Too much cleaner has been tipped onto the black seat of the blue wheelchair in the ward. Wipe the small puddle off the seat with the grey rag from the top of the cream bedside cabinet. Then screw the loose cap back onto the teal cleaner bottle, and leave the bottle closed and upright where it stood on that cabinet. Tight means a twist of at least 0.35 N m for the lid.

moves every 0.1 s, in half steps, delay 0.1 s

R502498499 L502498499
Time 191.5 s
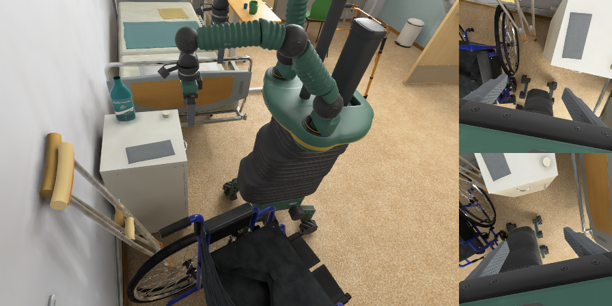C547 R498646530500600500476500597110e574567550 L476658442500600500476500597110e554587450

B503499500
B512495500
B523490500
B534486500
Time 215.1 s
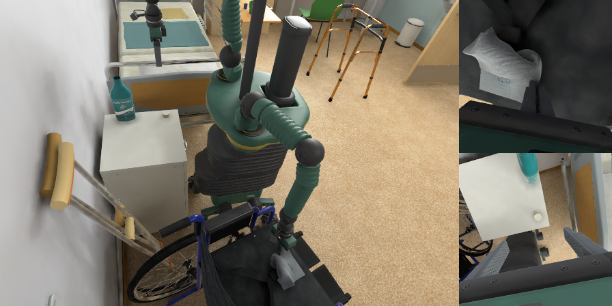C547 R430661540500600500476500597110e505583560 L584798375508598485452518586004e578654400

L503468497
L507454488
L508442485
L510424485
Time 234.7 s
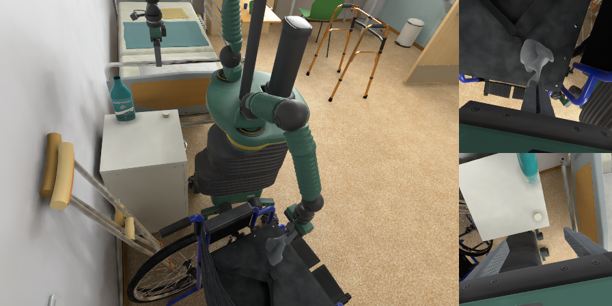C547 R430661540500600500476500597110e505583560 L583753377497600506451493587003e553619402

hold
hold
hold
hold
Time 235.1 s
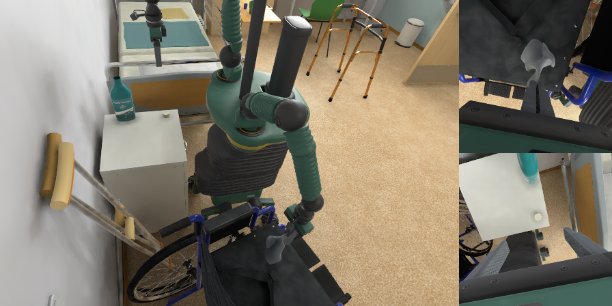C547 R430661540500600500476500597110e505583560 L583753377497600506451493587003e553619402

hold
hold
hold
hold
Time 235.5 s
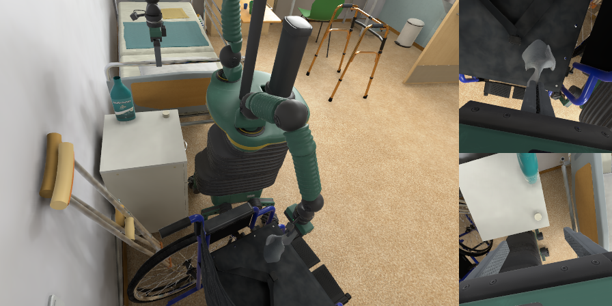C547 R430661540500600500476500597110e505583560 L583753377497600506451493587003e553619402

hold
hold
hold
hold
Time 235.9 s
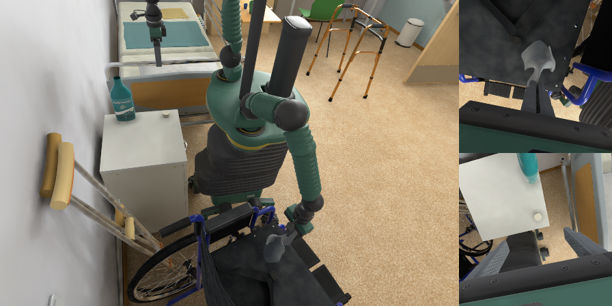C547 R430661540500600500476500597110e505583560 L583753377497600506451493587003e553619402

L480516518507500504500
L460536534515500510500
L447550540522500512500
L448554536522500512500
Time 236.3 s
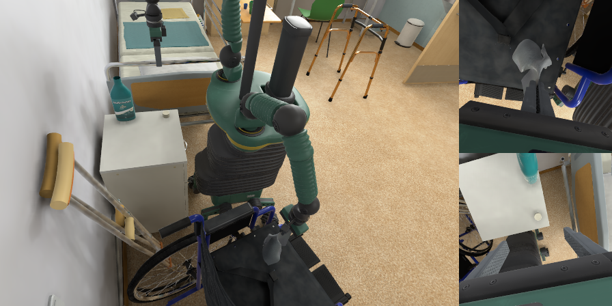C547 R431661540500600500476500597110e505583560 L576759382491598516452482586003e552625399

L475550507
L507542475501500502500
L525538457496500499500
L527536455493500498500
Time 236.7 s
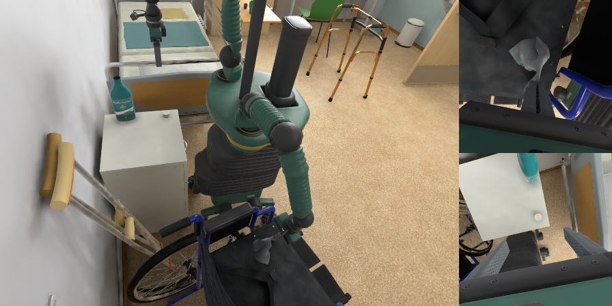C547 R430661540500600500476500597110e505583560 L574770379488597521453476585003e554637394

L525532455493500496500
L525532457
L524532460495500497500
L522536462493500498500
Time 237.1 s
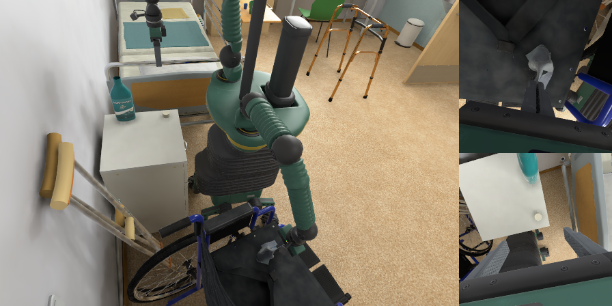C547 R430661540500600500476500597110e505583560 L579777371490598518452479585003e556644392

L523538464493500498500
L521538465495500497500
L521538465495500497500
L521538465493500496500
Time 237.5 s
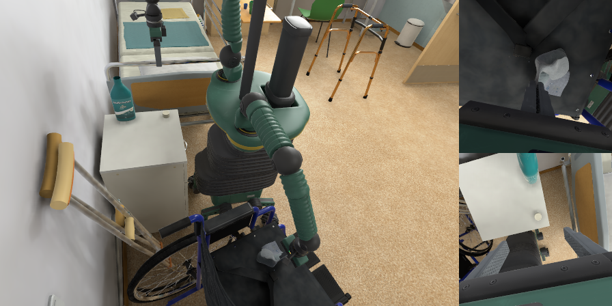C547 R431661540500600500476500597110e505583560 L583785363492598515452483586003e558656391

L518536470
L514534475
L513532480
L512528484
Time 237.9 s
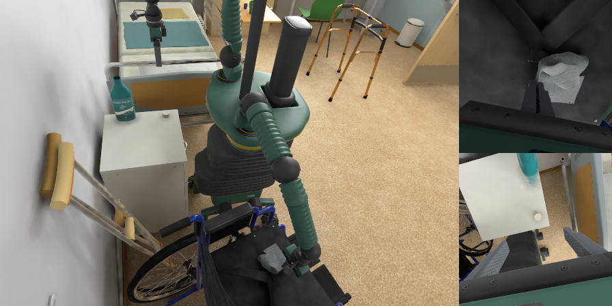C547 R431661540500600500476500597110e505583560 L587794356493599513452485586003e560668392

L511522487
L509518487
L507510488
L504502491
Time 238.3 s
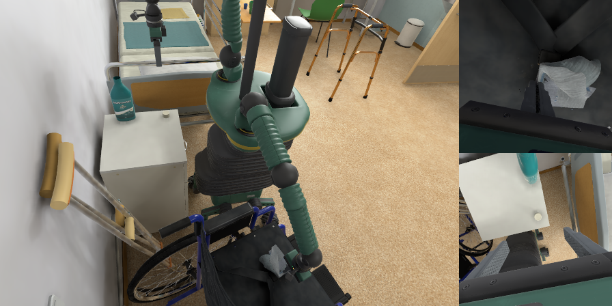C547 R430661540500600500476500597110e505583560 L589799353493599513452485586003e563679394

L501490498
L499478502
L495464510
L490452517e479430483
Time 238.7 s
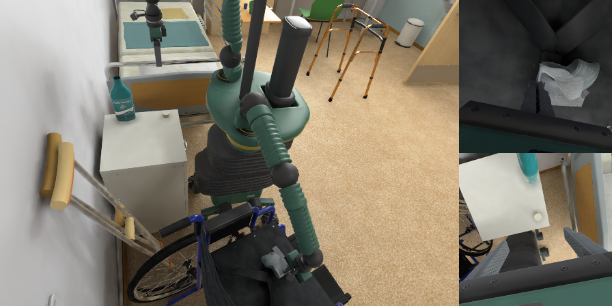C547 R431661540500600500476500597110e505583560 L589796353493599512452486587003e563678394

L487442527
L484436530500500500500
L483432534
L483426534
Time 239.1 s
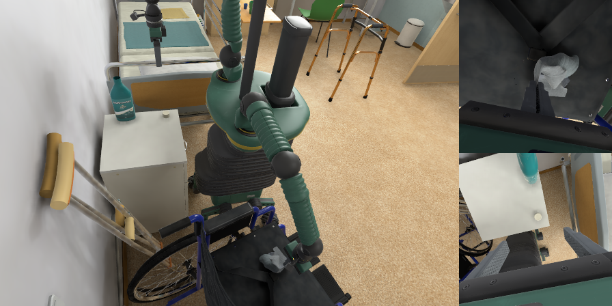C547 R430661540500600500476500597110e505583560 L586785358494599511452487587003e559661391

L483418534
L482412532
L484402530
L485398529
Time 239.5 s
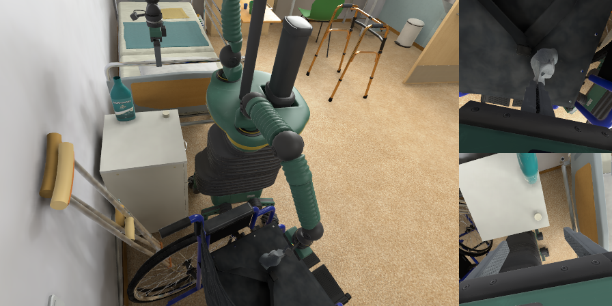C547 R430661540500600500476500597110e505583560 L582765365494599511452488587003e554636394

L489408526
L491430519
L497460511
L499484504
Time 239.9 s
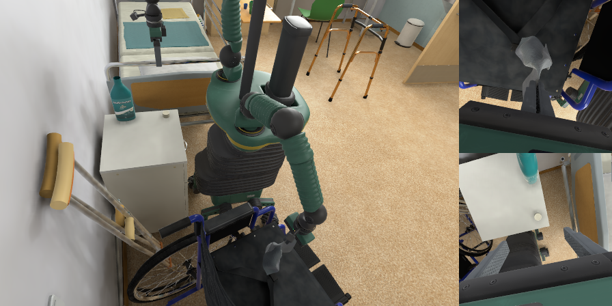C547 R430661540500600500476500597110e505583560 L580751369493599511452487587003e551624399

hold
hold
L501498502
hold
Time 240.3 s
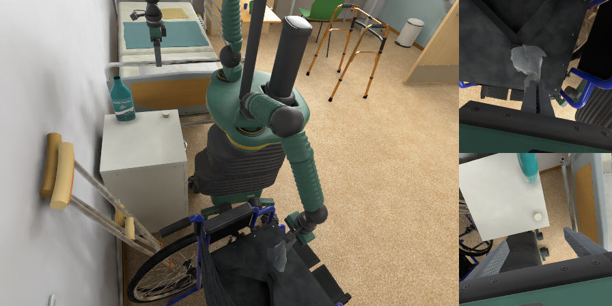C547 R430661540500600500476500597110e505583560 L580750369493599512452486587003e551623399

hold
hold
hold
hold
